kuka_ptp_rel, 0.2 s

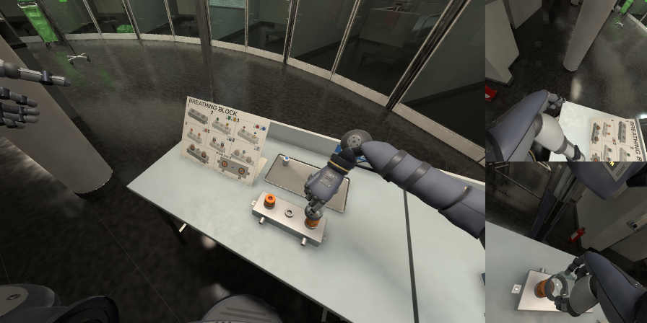R joints 64 46 -70 94 109 -93 -93, 435 -189 154, 0 0 -100, -75 66 0, 29, tips 14 17 124, 15 76 125, 6 45 62, -10 42 56, -22 41 51. L joints 36 112 4 128 95 -92 149, 393 409 508, 71 -27 -65, 6 -90 43, 96, tips 15 12 123, 21 -106 124, 4 -106 125, -13 -107 122, -28 -104 102. Torso joints 770. Base. Camera 129 10 661, 68 8 -73, 12 -99 0

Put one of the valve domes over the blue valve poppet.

R: PTP_REL {A1 -0.09, A2 -0.52, A3 -0.22, A4 -0.51, A5 -0.29, A6 -0.71, A7 -1.55}
R: GRIP(13.9)
L: PTP_REL {A1 0.07, A2 -0.02, A3 -0.05, A4 0.00, A5 -0.01, A6 -0.02, A7 -0.02}
